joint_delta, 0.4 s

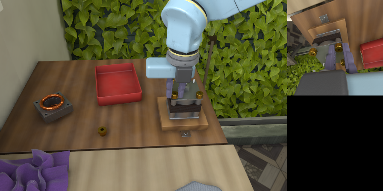R joints 33 26 8 98 -22 66 -128, 506 -228 107, 0 0 -100, 100 -6 0, 16. Torso joints 366. Camera 618 214 463, -5 -77 -63, -100 6 1

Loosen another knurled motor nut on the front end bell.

R550508565494463509238484
